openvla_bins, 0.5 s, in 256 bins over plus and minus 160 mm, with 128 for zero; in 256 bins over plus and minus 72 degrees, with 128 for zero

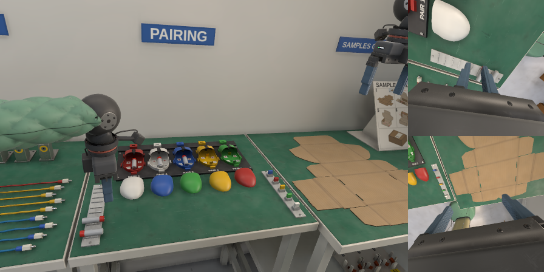R 480 -124 693, -8 89 44, 96 -5 27, 110. L -238 140 638, -8 89 45, 38 44 -81, 25. Base. Camera 494, 8 -89 -45

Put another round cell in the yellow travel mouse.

128 128 128 128 128 128 255 109 152 114 127 139 133 57 128 128 128
